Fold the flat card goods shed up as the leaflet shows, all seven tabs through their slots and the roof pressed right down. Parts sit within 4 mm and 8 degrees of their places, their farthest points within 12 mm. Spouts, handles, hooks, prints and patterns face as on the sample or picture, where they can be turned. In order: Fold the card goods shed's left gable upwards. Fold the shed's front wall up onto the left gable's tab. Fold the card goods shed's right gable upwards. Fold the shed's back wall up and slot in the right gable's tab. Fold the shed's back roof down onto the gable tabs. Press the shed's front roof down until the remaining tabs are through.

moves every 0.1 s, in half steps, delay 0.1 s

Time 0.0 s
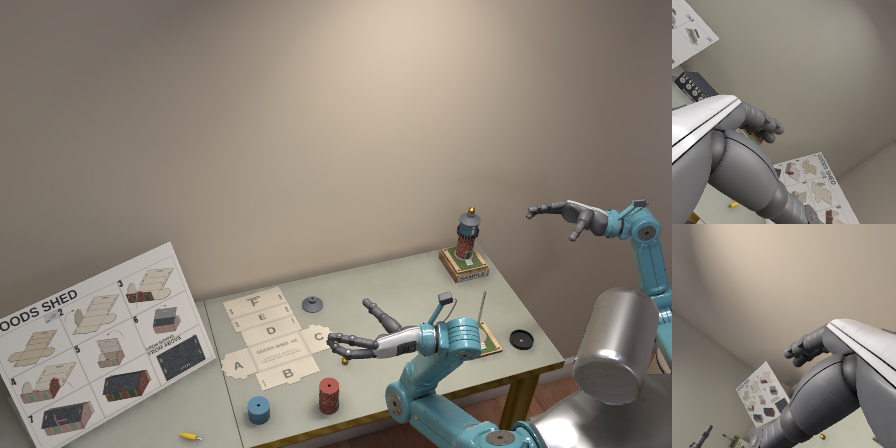C540 R627757553419494442441504581096t515488623i521606624m504606625e709825544 L513765485419499559559497581096t515512623i521394624m504394625e549835491

hold
R500496500 L500496500
R501488497e503486496 L501488497e515490503
R500476496e502474492 L501476497e526482502
R503464496e503462489 L503466496e528474496
R501456497e501454488 L501458497e525464496
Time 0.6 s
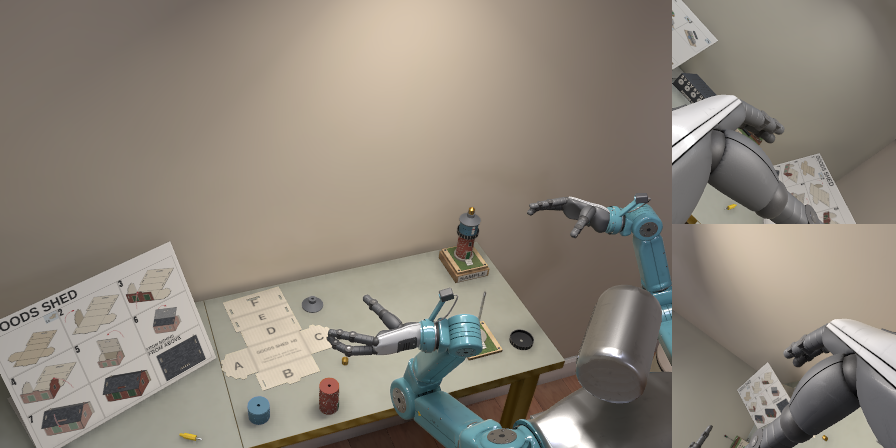C540 R627753553419494441441504581096t515488623i521606624m504606625e709822543 L513761485419498559559497580096t515512623i521394624m504394625e552832492

R500448500500500500500e500446491 L499450498e524454498
R502450499e500448491 L500450500e521454498
R502456499e501454488 L502454499503500501500e519460492
R500460500e501456488 L500458500e517466489
R498460501e501456488 L500460500500500500500e517464489
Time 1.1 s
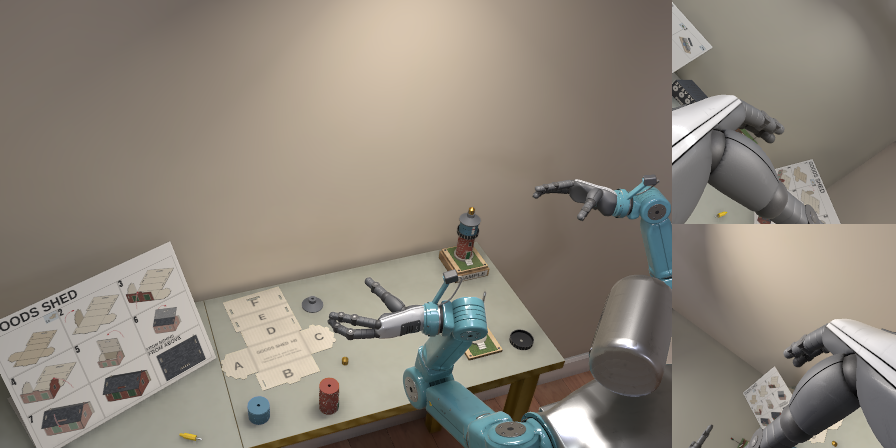C540 R628740552419494441441504581096t515488623i521606624m504606625e709809541 L513748484419498559559497581096t515512623i521394624m504394625e558821491

R498458501e499454489 L500458500e516462491
R500456500e499454489 L500456500e516460491
R500456500e499452489 L500456500e515460490
R500456500e499452489 L500456500e515460490
R500456500e499454489 L500456500e515460490
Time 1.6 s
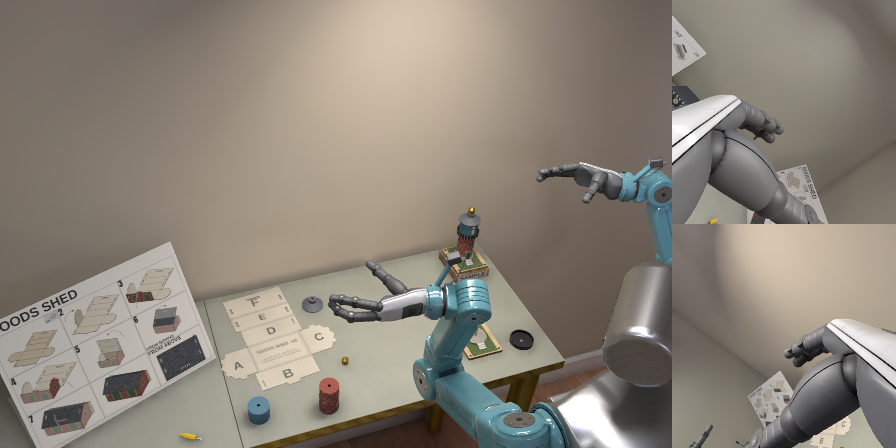C540 R627729552419494441441504581096t515488623i521606624m504606625e709796538 L513737484419498559559497581096t515512623i521394624m504394625e562811488

R499458503e499454489 L499458503e515460490
R499456503e500452491 L499456503e514458492
R501458502e500454491 L500458500e514460492
R500458500e500456491 L500458500e514460492
R500458500e498454492 L501458502e515458494
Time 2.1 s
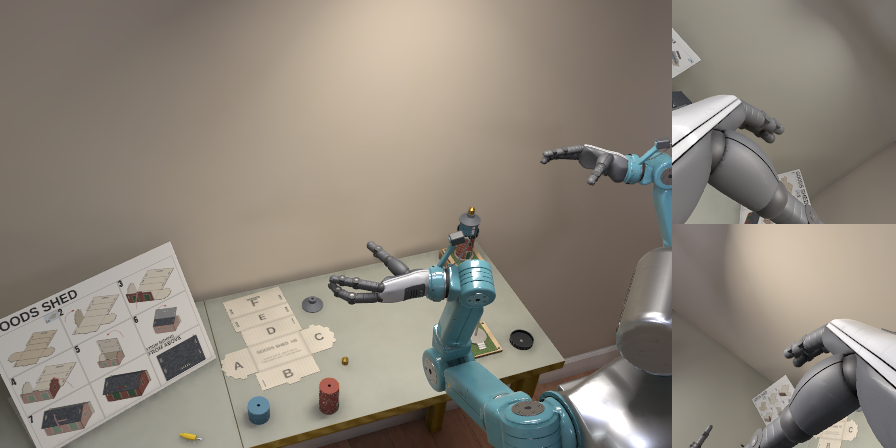C540 R627717553419494441441504581096t515488623i521606624m504606625e709784535 L513725484419498559559497581096t515512623i521394624m504394625e566799486

R499458503e498456492 L499458503e515460494
R499460503e498456492 L499460503e515460494
R498464501e498460492 L499464503e517464493
R498474501e500468491 L500472500e519472490
R499484503e499482494 L500484500e517484493
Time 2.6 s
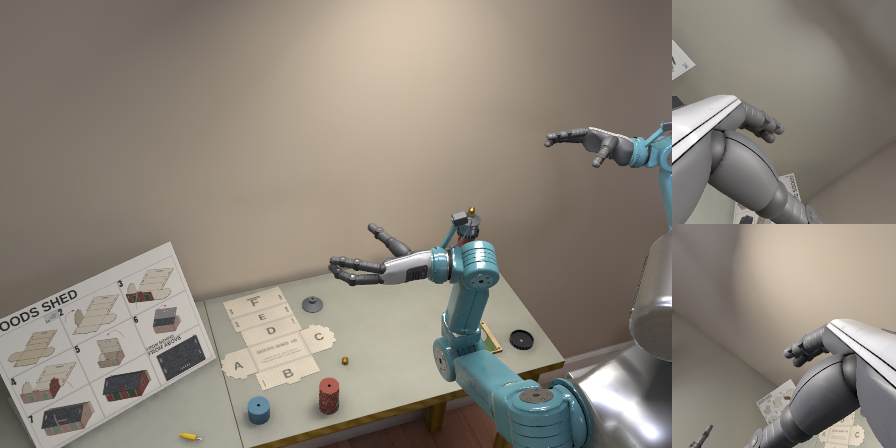C540 R627707553419494441441504581096t515488623i521606624m504606625e708772533 L513715485419498559559497581096t515512623i521394624m504394625e570789485

L498494501498500501500e513494500
L499500503e505498502
hold
hold
hold
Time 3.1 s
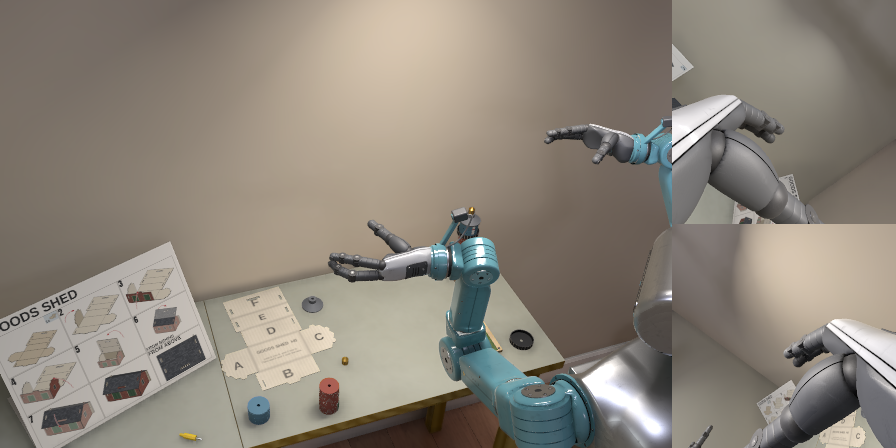C540 R627706553419494441441504581096t515488623i521606624m504606625e708770532 L513714485419498559559498581096t515512623i521394624m504394625e572787484

hold
R500500500 E488504
E462514
E428526
E399537
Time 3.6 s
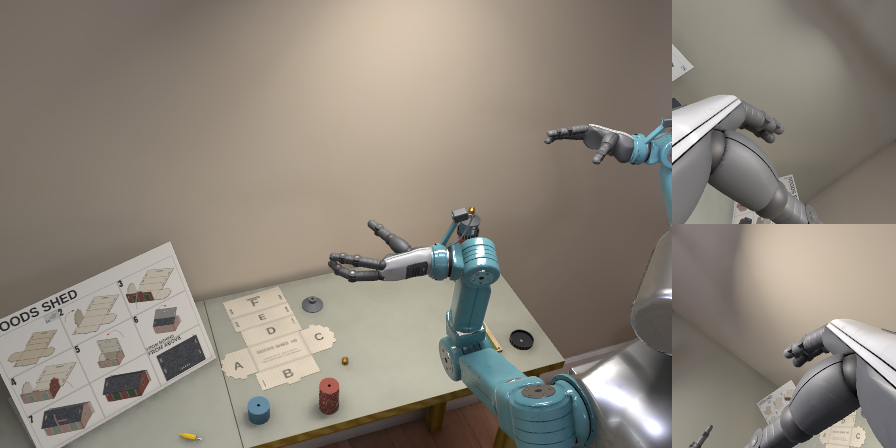C540 R627706553419494441441504581096t515488623i521606624m504606625e708770532 L513714485419498559559498581096t515512623i521394624m504394625e572787484

E383543
E384543
E403536
E437523
hold
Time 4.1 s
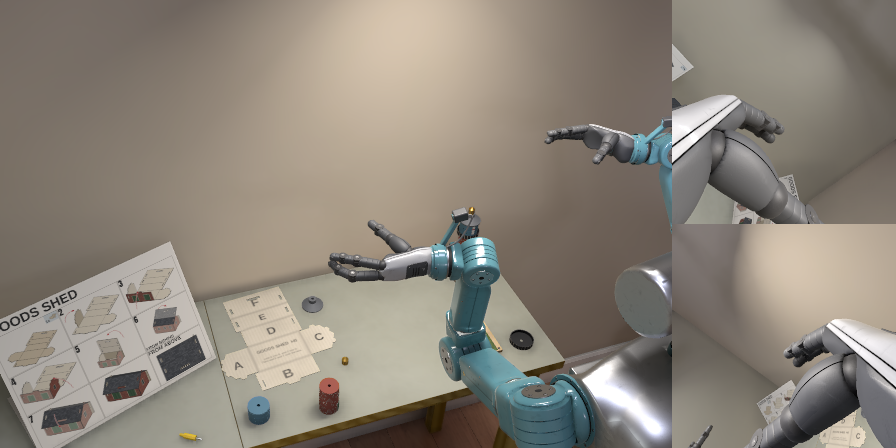C540 R627706553419494441441504581096t515488623i521606624m504606625e708770532 L513714485419498559559498581096t515512623i521394624m504394625e572787484

hold
hold
hold
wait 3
B502503501
B506510504
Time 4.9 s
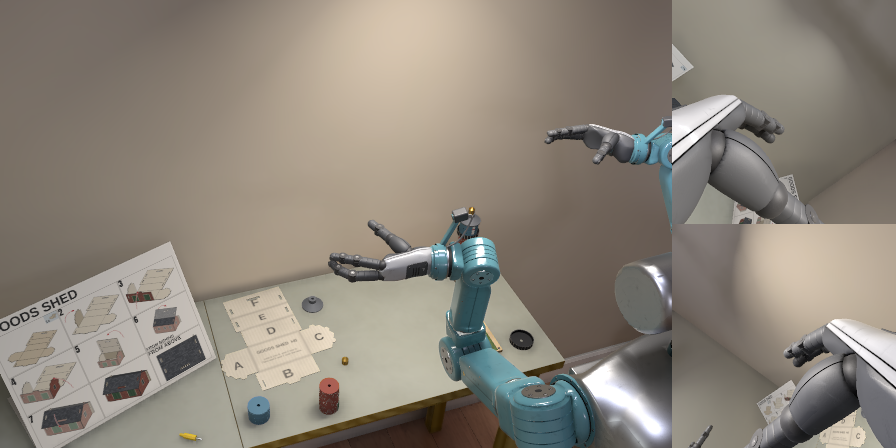C540 R627706553419494441441504581096t515488623i521606624m504606625e708770532 L513714485419498559559498581096t515512623i521394624m504394625e572787484

B510519507
L491504501501500498500 B515527510
B519534513
B523540515
B526546517
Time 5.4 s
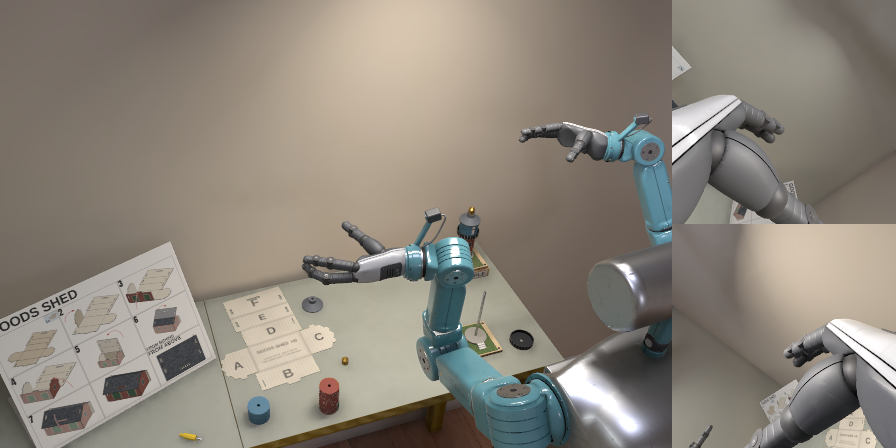C540 R610706554421494439439504579096t515488623i521606624m504606625e692770536 L498713483418498557557497582096t515512623i521394624m504394625e558787484

B529551519
B531555521
B532558522
B532559522
B532559522
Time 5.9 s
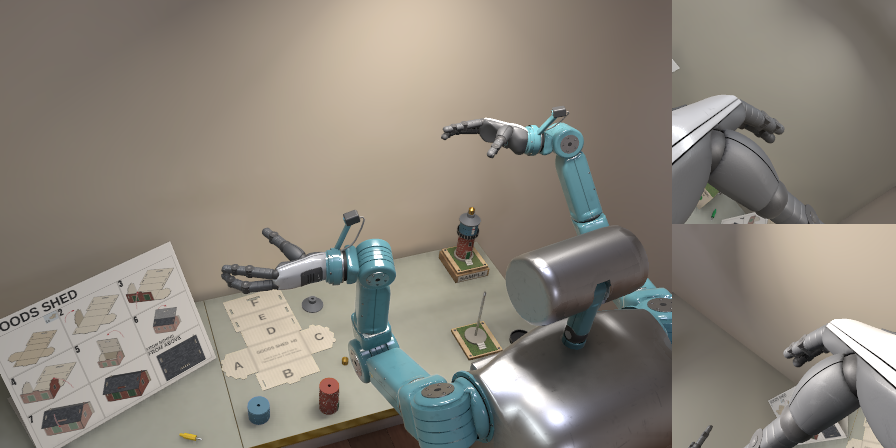C540 R568706556426494433433504574096t515488623i521606624m504606625e651770544 L462714477414499550550497586096t515512623i521394624m504394625e521787482

B532557522
B531555521
B529552519
B526547518
B523542516
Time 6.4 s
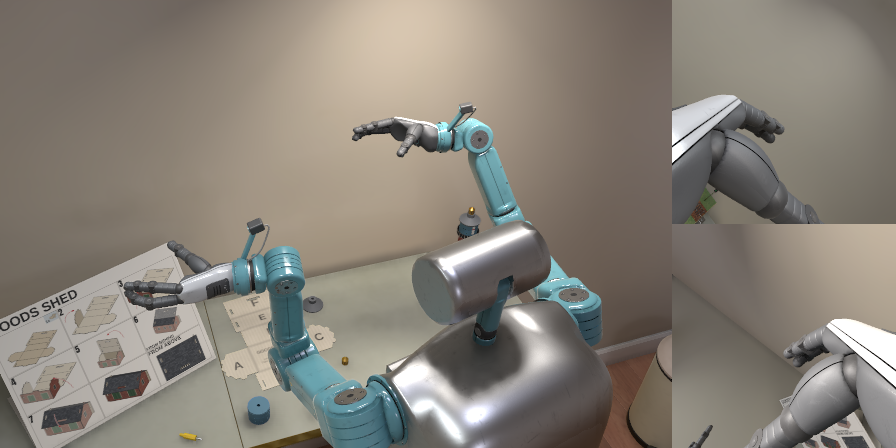C540 R522706555432494427427504568096t515488623i521606624m504606625e606770549 L423714466410499543543497590096t515512623i521394624m504394625e482787476

B519535513
B516528510
B512520508
B507512505
hold
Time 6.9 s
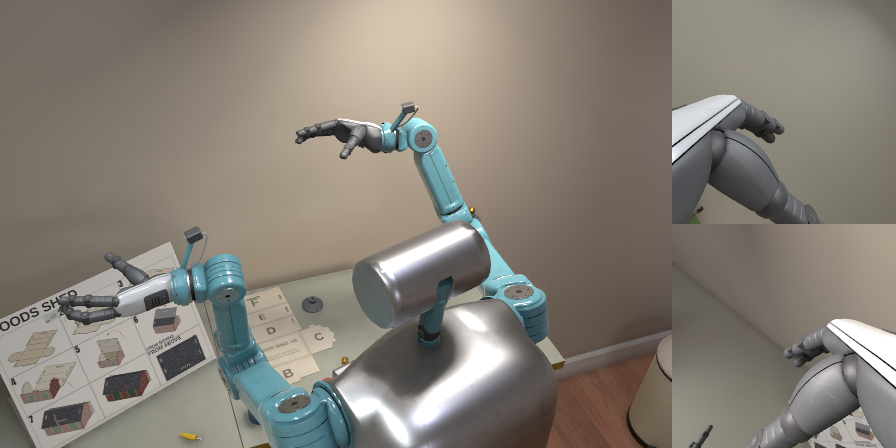C540 R496706551435494424424504565096t515488623i521606624m504606625e580770550 L401714459408499539539497592096t515512623i521394624m504394625e460787471

hold
hold
hold
hold
hold
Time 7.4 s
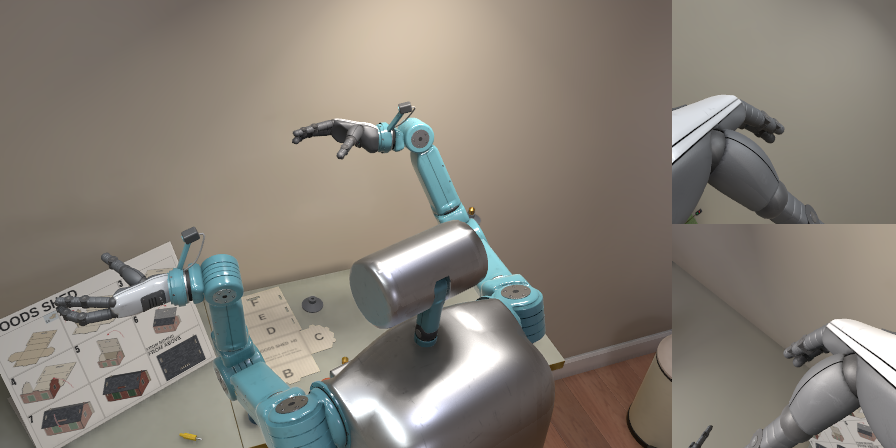C540 R495706551435494424424504565096t515488623i521606624m504606625e579770550 L400714458408498538538497592096t515512623i521394624m504394625e458787471

hold
R502500501
hold
hold
hold
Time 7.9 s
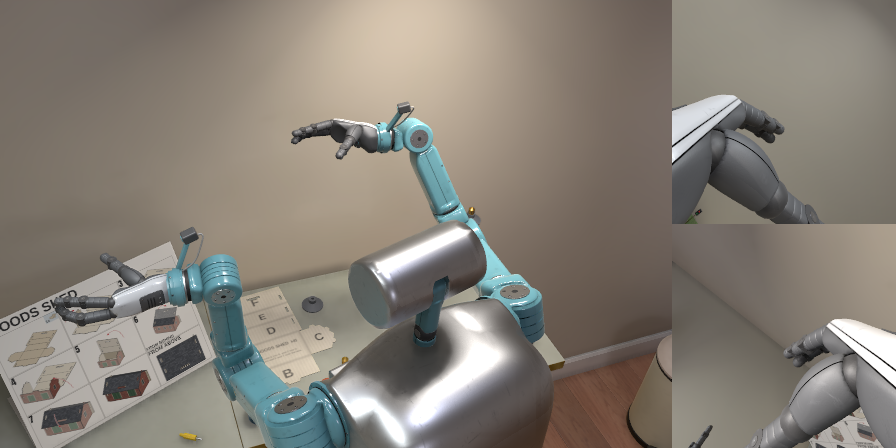C540 R495706551435494424424504565096t515488623i521606624m504606625e579770550 L400714458408498538538497592096t515512623i521394624m504394625e458787471

hold
L501494503497498505500
L501486506492494512500
L501476510488490518500
L504468519484488525500
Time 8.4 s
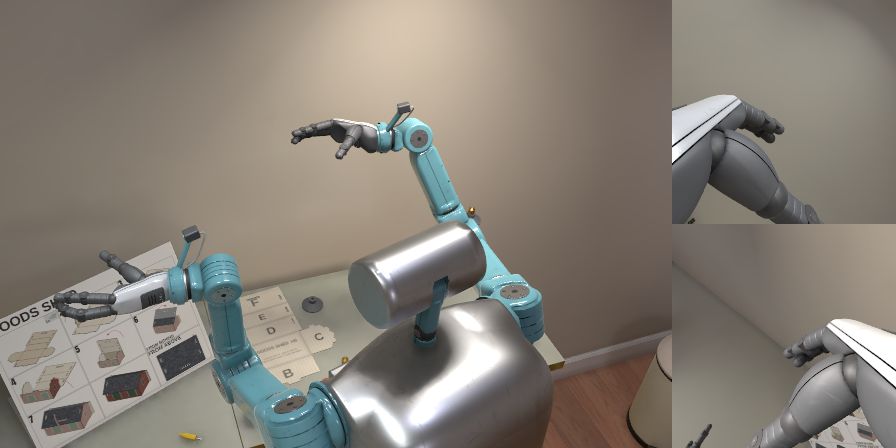C540 R495706551435494424424504565096t515488623i521606624m504606625e579770550 L400711459407495536536503593096t515512623i521394624m504394625e458788470

L510460533477488535500
L515458550472490544500
L522460572464492551500e476536453
L534470598456498557500e476540446
L546490630447506563500e473540435
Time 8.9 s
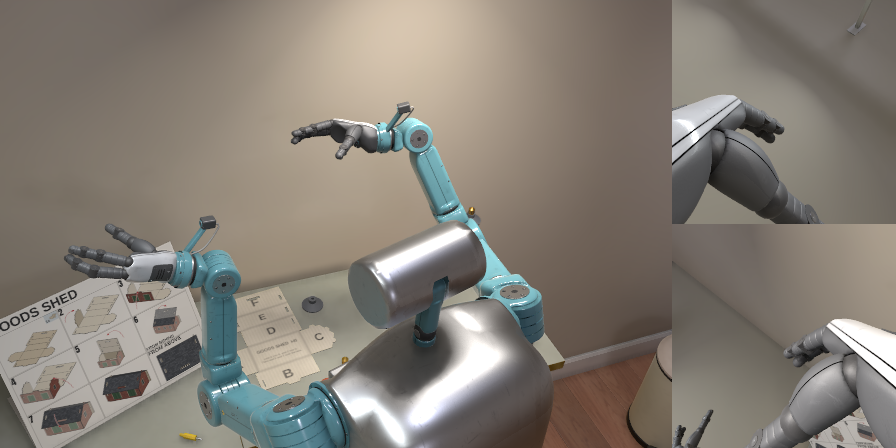C540 R495706551435494424424504565096t515488623i521606624m504606625e579770550 L404700472411469532519537591096t515512623i521394624m504394625e452795461

L556524663436514565500e469540423
L564572687425524563500e469536413
L568634702414536558500e470532407
L572694697402544551500e471526405
L571736673399546541500e474516416
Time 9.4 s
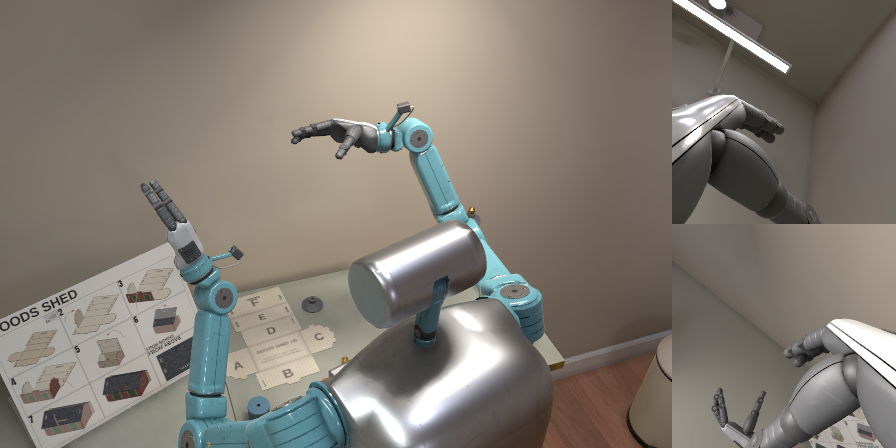C540 R495706551435494424424504565096t515488623i521606624m504606625e579770550 L422719520444461573497589545096t515512623i521394624m504394625e445804442

L568740637402544534500e478506438
L563712601411542530500e483496467
L561668575422538528500
L555632558430534526500
L551608543438534526500
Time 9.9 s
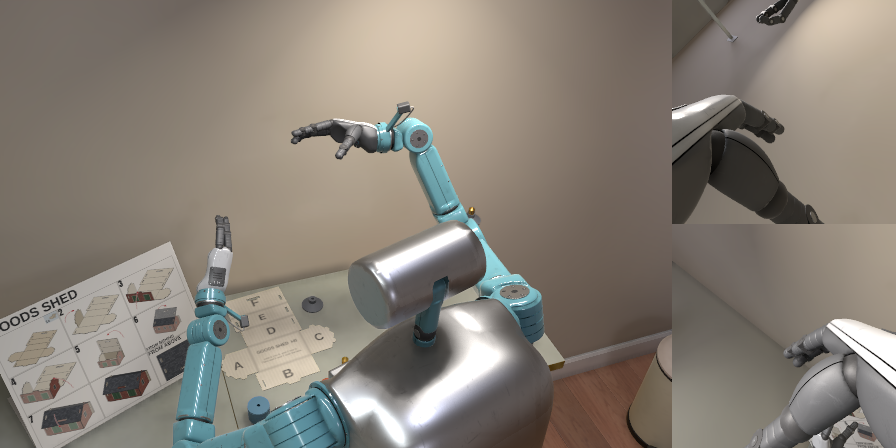C540 R495706551435494424424504565096t515488623i521606624m504606625e579770550 L440775551480522596471592473096t515512623i521394624m504394625e440806429

L544598528440532526500e484474528
L535596513440530526500e492478531
L527592499441528524500e496482531
L519586486443526522500e493480529
L511580476445524522500e494480527
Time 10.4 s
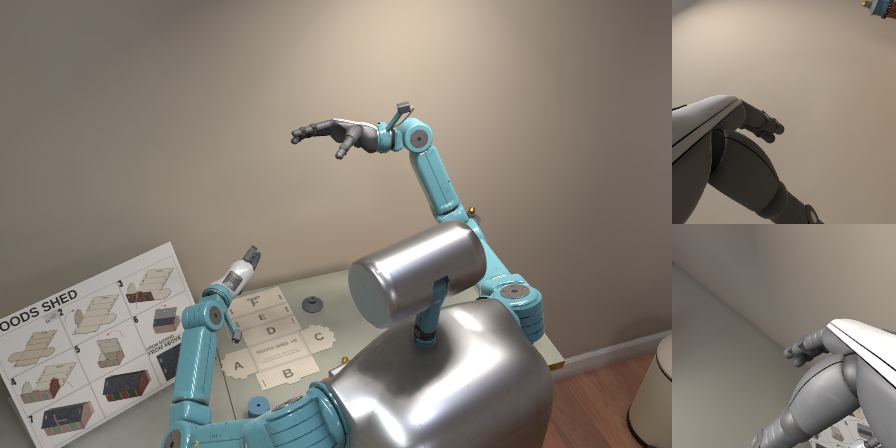C540 R495706551435494424424504565096t515488623i521606624m504606625e579770550 L451803554494566575441558444096t515512623i521394624m504394625e438801436

L504570469449520519500e495480526
L500560464453518517500e495482523
L496550462457516515500e496484521
L492540461461514513500e497484519
L491532463465510510500e498484518
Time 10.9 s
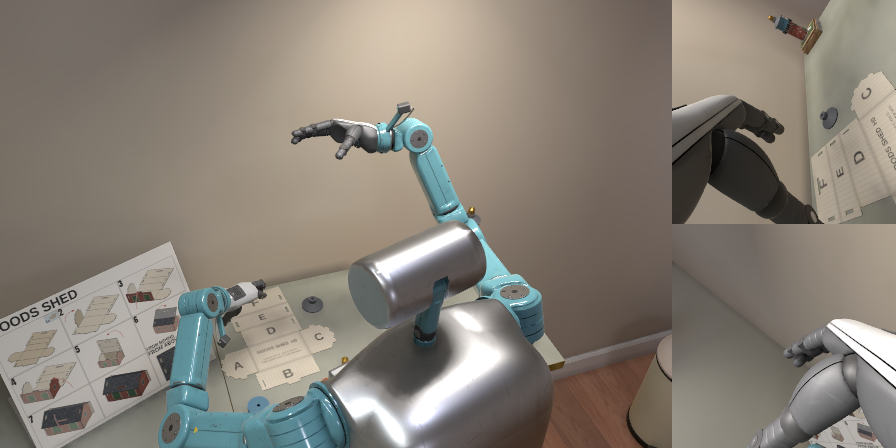C540 R495706551435494424424504565096t515488623i521606624m504606625e579770550 L451820544491590542424521438096t515512623i521394624m504394625e437797442

L490526467470508509500e498488513
L491516473476506508500e500490512
L493512478481506507500e499492509
L496506488488504504500e498494506
L497504493e501498503
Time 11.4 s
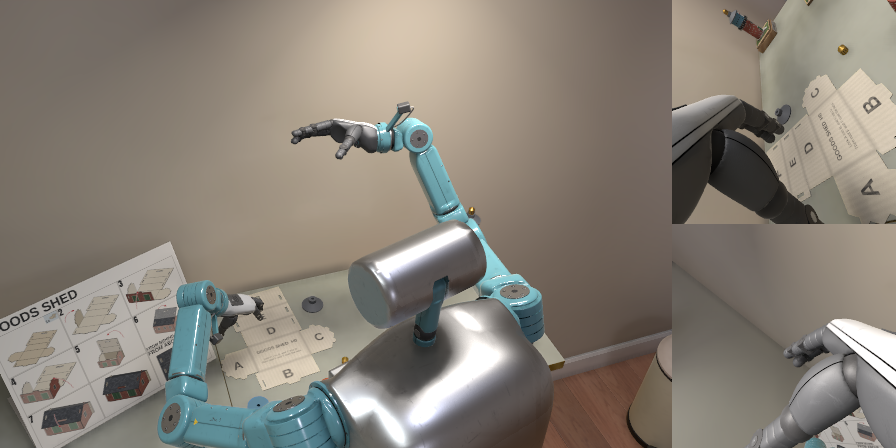C540 R495706551435494424424504565096t515488623i521606624m504606625e579770550 L448826536486597521419501441096t515512623i521394624m504394625e436794445

hold
hold
hold
hold
R499518502508498495500 Lt500496501i500505501m500505500
R497538505517496492500 Lt500490501i500510501m500511500
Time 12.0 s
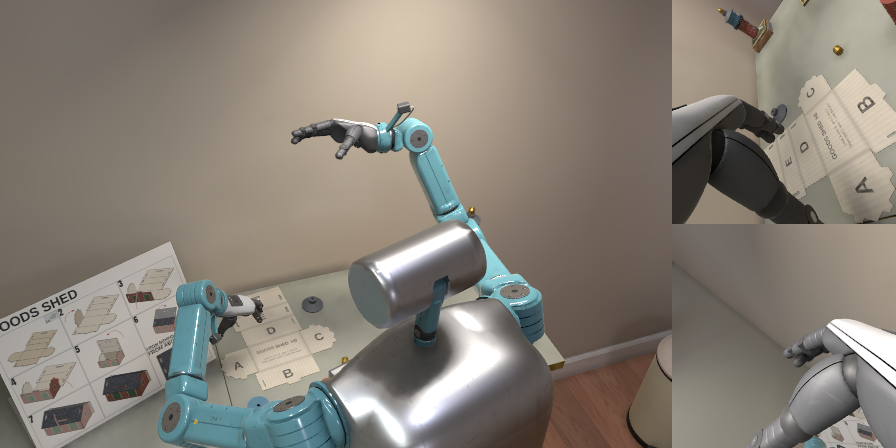C540 R495706551435494424424504565096t515488623i521606624m504606625e579770550 L448826535486597520419500441096t515512623i521394624m504394625e437793445

R494556506525494490500 Lt500489501i500513501m500512500
R493566507532494488500 Lt500487500i500512500m500512500
R492572509533494486500 Lt500488500i500511500m500512500
R493574507534492484500 Lt500488500i500511500m500512500
R493574507534492484500 Lt500488500i500511500m500512500
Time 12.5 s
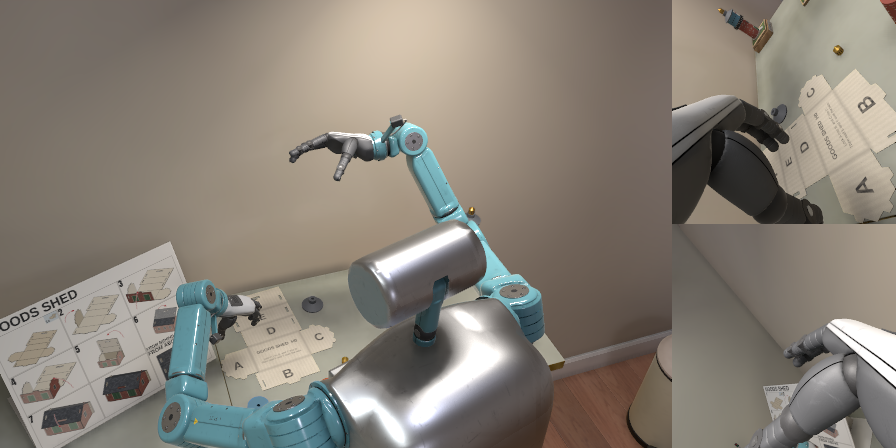C540 R494721553439517422421497561096t515488623i521606624m504606625e580772550 L448826535486597520419500441069t515495624i521412626m504411625e437793445

R491572506534494484500 Lt500489500i500511500m500512500
R491572506533494486500 Lt500490500i500511500m500512500
R491572506533492486500 Lt500491500i500506500m500505500
R491572506533492486500 Lt500497500i500504500m500504500
R492572505534494484500 Lt500497500
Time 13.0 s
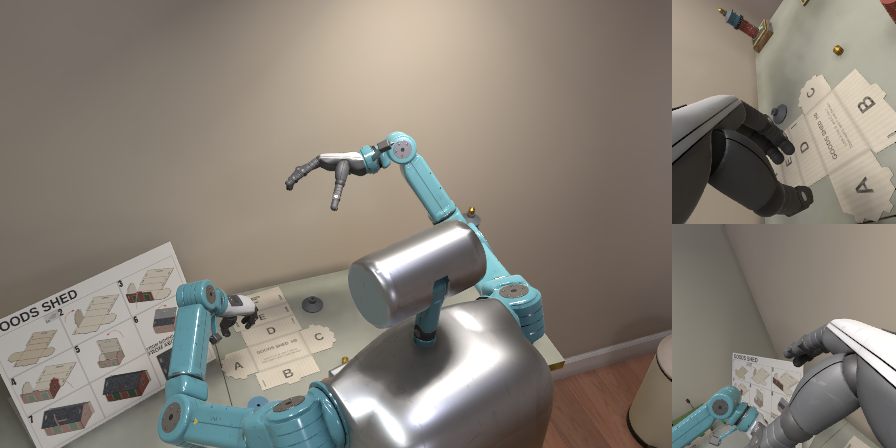C540 R492742555449548429416490553096t515488623i521606624m504606625e581773550 L448826535486597520419500441035t515479625i521429626m504429625e437793445

R492574505534494484500 Lt500495499i500505499m500503499
R492574505533494486500 Lt500498500i500501500m500501500
R492574505533492486500
R491574503533492486500
R491574503534494484500
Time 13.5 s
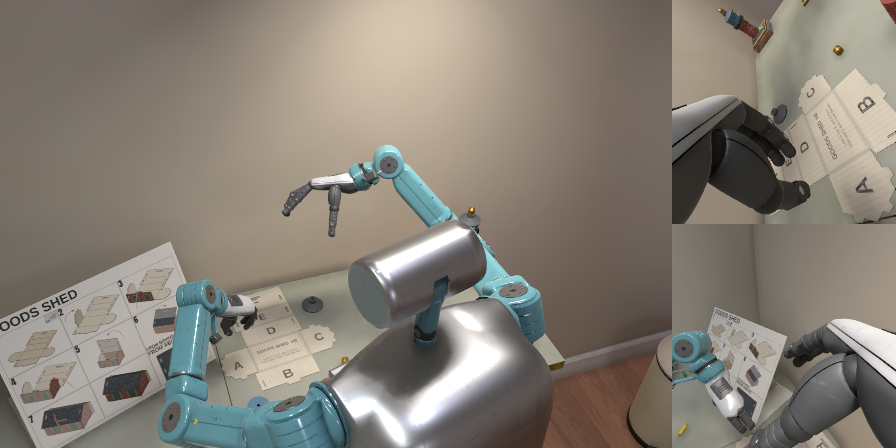C540 R490762557461574445411487544096t515488623i521606624m504606625e582776549 L448826535486597520419500441029t515475624i521432626m504431625e437793445

R491574503534494484500
R492574505533492486500
R491574503533492486500
R492576502533494486500
R492576502533494486500
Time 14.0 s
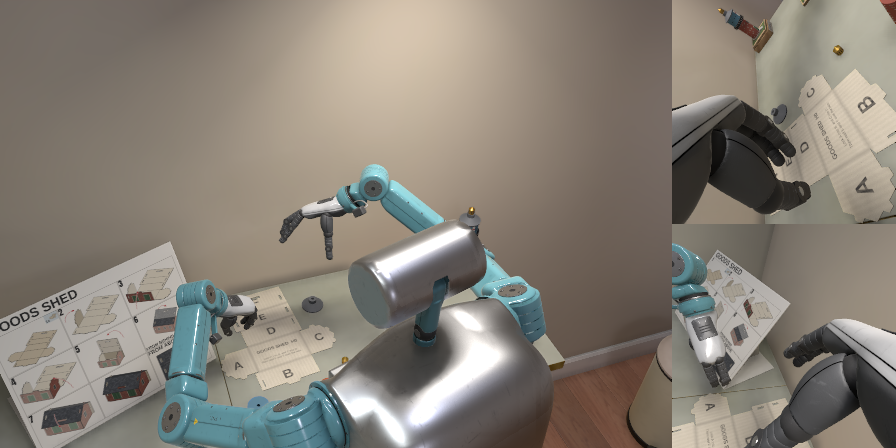C540 R488783559476592469407487534096t515488623i521606624m504606625e582779548 L448826535486597520419500441030t515475625i521431626m504431625e437793445

R492576502533492486500
R492576502533492486500
R491576503533494486500
R492576502533494486500
R490578501533492486500
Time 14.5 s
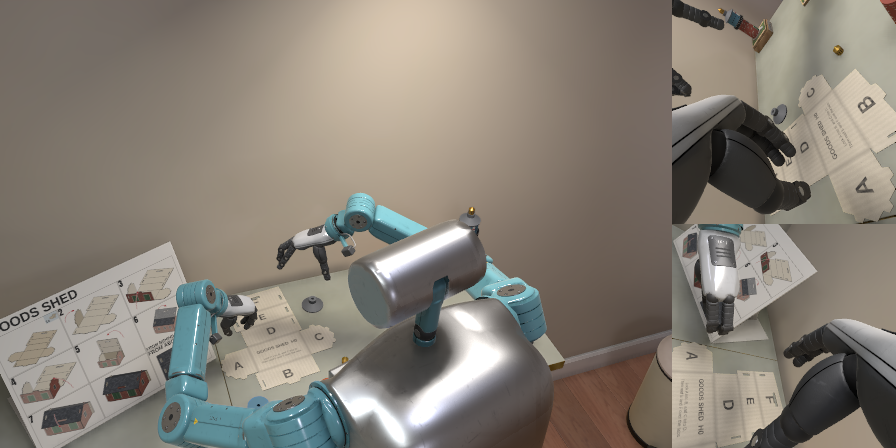C540 R487804561490599497403491524096t515488623i521606624m504606625e581784545 L448826535486597520419500441030t515475625i521431626m504431625e437793445

R492578502533492486500
R492578502533494486500
R492576502533494486500
R492566502529494488500
R496552502523496491500
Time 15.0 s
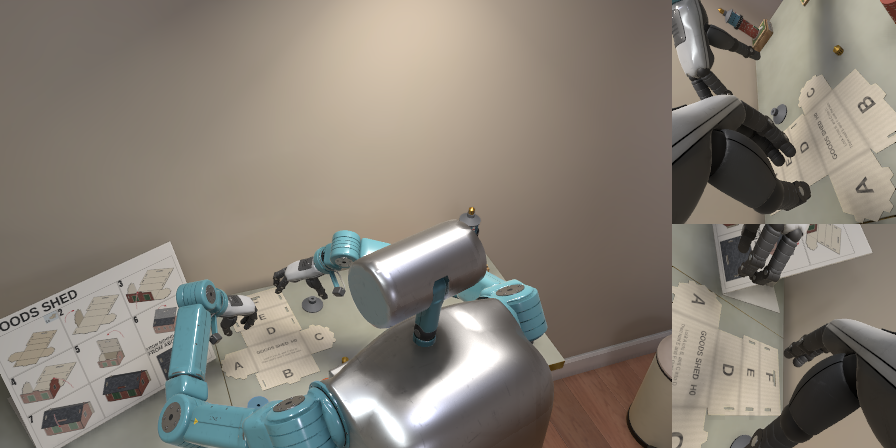C540 R485824562502596527401497516096t515488623i521606624m504606625e579790542 L448826535486597520419500441030t515475625i521431626m504431625e437793445

R497528501512498496500
R500510500
hold
hold
Rm500499500
Ri498500500m500485500
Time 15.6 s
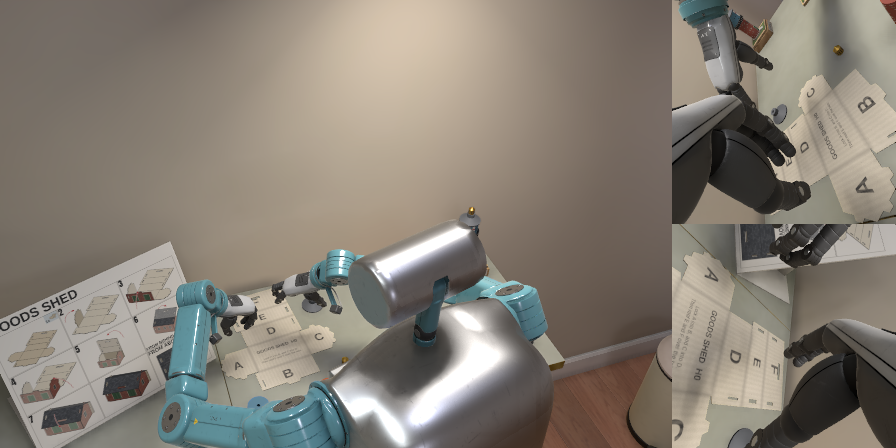C540 R484831563505593537401500514096t515488623i521606624m504606625e578792540 L448826535486597520419500441030t515475625i521431626m504431625e437793445

Ri496500500m500453485
Ri495500500m501446465
Rm502460454
Ri498500500m502483466
hold
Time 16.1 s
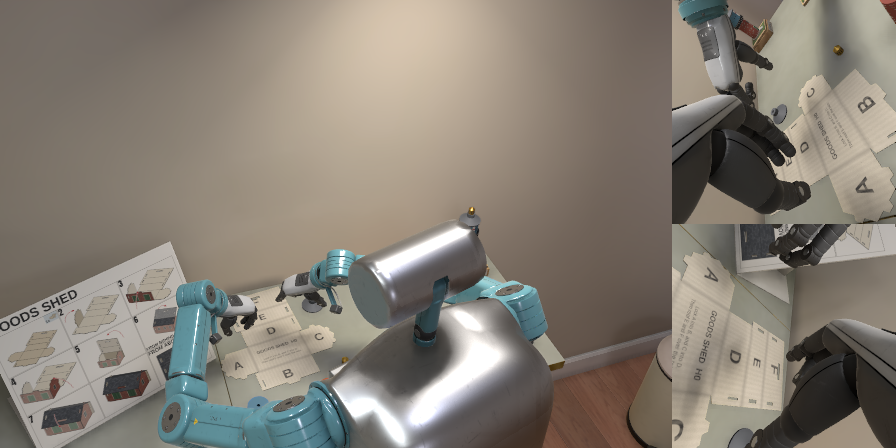C540 R484831563505593537401500514072t515488623i516604624m505546584e578792540 L448826535486597520419500441030t515475625i521431626m504431625e437793445

Rm500499494
Rm500500498
R501510498e501498503 L496508502500496500500t500502500i500497500m500498500
R501528498 L491522506503490499500
R502550497 L483538511504482498500i500498500
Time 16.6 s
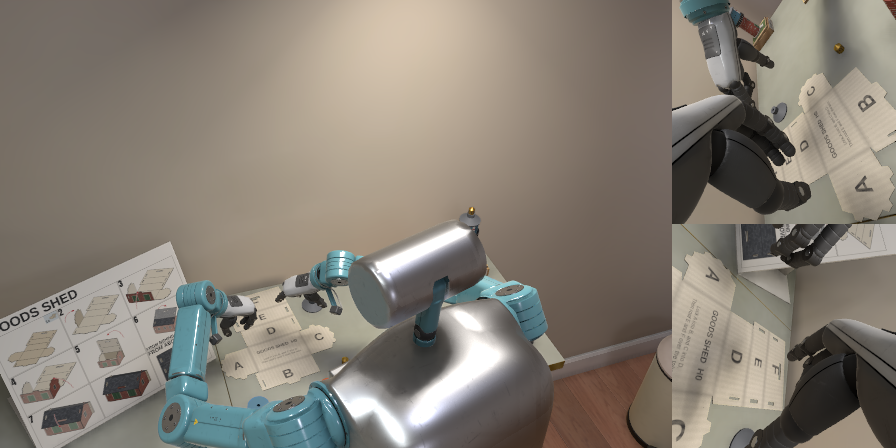C540 R484833563505593537401500514072t515488623i515606624m506544575e578792540 L447827536485597520421500439032t515476625i521430626m504430625e437794445

R502566494 L477550514506476499500
R502574494 L476558515507474497500
R503576495501500498500 L476560515507472497500
R503574495 L477562516508472498500
R502568497 L481564514508472498500
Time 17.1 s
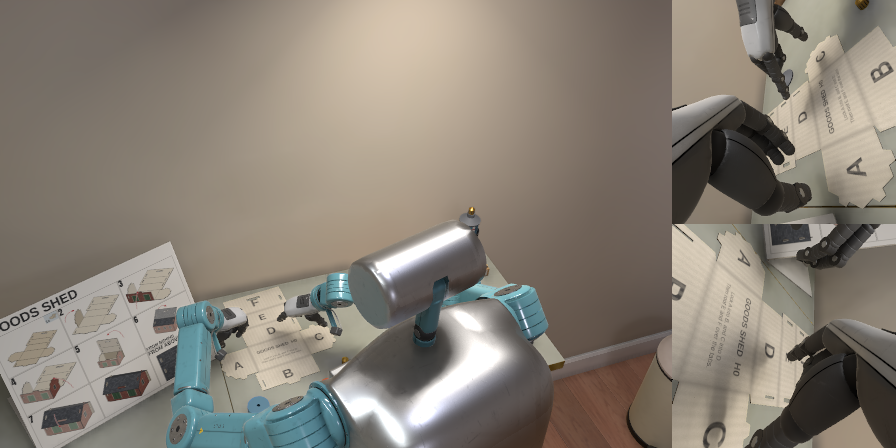C540 R485850561506593537401501514072t515488623i515606624m506544575e578798536 L441841540483596521436506423034t515477625i521429626m504429625e440799443

R501552498 L486562510508472498500
R500534500 L493556507507472497500
R505518503500506500500 L496546502506474499500
R518508512500516500500 L499532502506478499500
R522508517500518500500 L501520503504486501500
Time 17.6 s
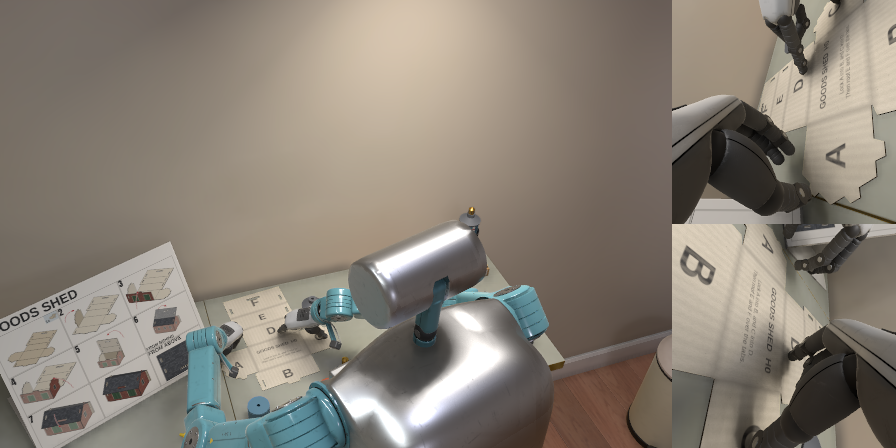C540 R485860561506593537401500517072t514488623i515606623m506544575e577802532 L439856542480595522457512410034t515477625i521429626m504429625e446806441

R516508513500512500500t502500500 L501508503502494501500
L502502501500498500500
Rt503500500
L500500500
Ri500498501
Rt504500501 L499500497500498500500
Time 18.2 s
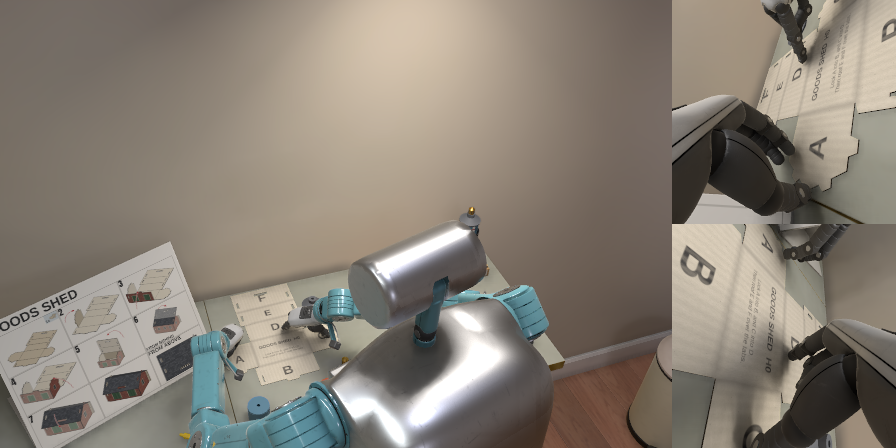C540 R488860563509593537403500523072t513488623i515607623m506544575e578803531 L439857542479595522462513409034t515477625i521429626m504429625e448808440

L499502494500496500500
Rt505500500 L501506498500496500500
L506512506
L510510511
Rt506500500 L513510513
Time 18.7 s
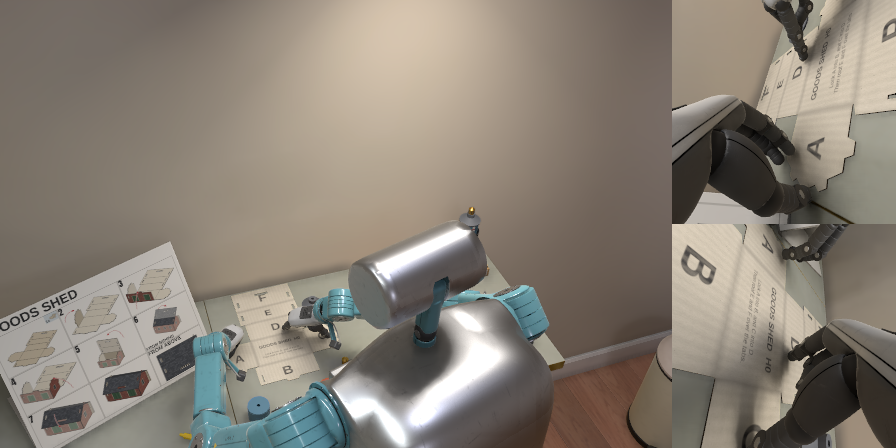C540 R488860563508593537403500523072t514488623i515606624m506544575e578803531 L439858542478595522464513408036t514479624i521429626m504429625e449809439

Rt505500500 L511508512
Ri500498501 L507502507t503497500
L505492503t504497500
L503480502t504497500
Rt505501501 L505466503t504497500
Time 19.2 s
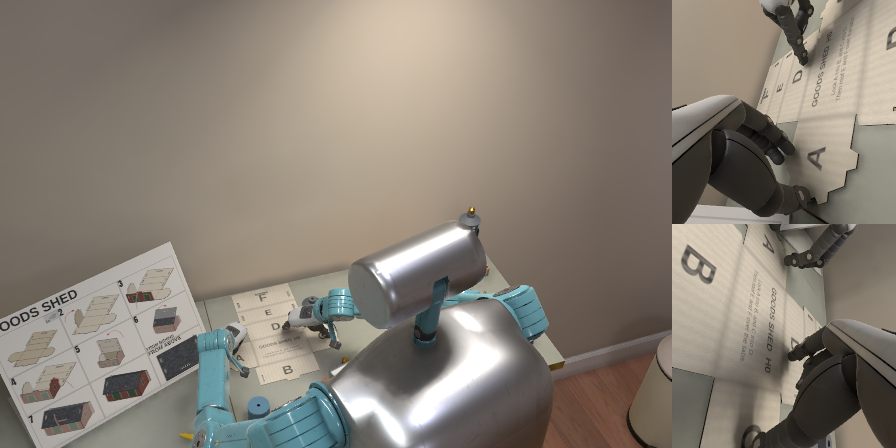C540 R488860563508593537403500523073t515487622i515606624m506544575e578803531 L441857544478595522464513408036t513479625i521429626m504429625e450808441

L511458505
Rt508501500 L521454509t504496499
Rt506502500 L528452511
L536456514
Ri501499501 L539462514
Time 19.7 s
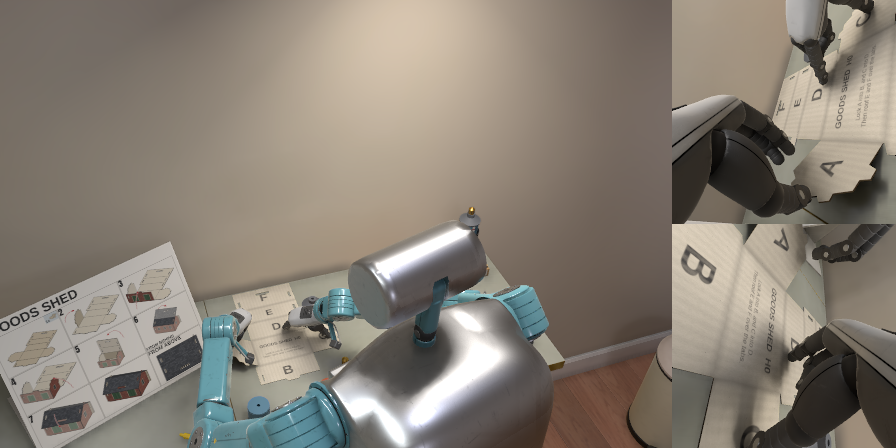C540 R488860563508593537403500523073t516487622i515605624m506544575e578803531 L445845545478595522464513408035t514478624i521429626m504429625e448807442

Rt502502501 L530470505503506495500t504496500
Rt501503501 L514478493508514491500t504496500
Rt504503501 L485498479509516489500t503498500
Rt503503500i501500500 L462518470509516489500t499502500
Rt503503501 L450530470509514489500t497503500
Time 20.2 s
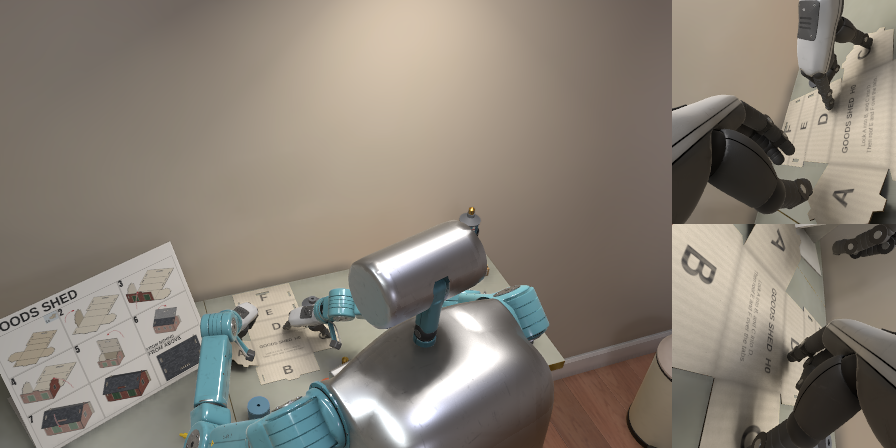C540 R488860563508593537403499523072t515487622i515605624m506544575e578803531 L448840543486595529456520412031t518474624i521429626m504429625e447807440

Rt504503501 L452536471509516489500
Rt501504501 L464562479512522486500
Rt504504501i501501500 L476582489515524484500
Rt502504501 L489560498512516489500
Rt504504501
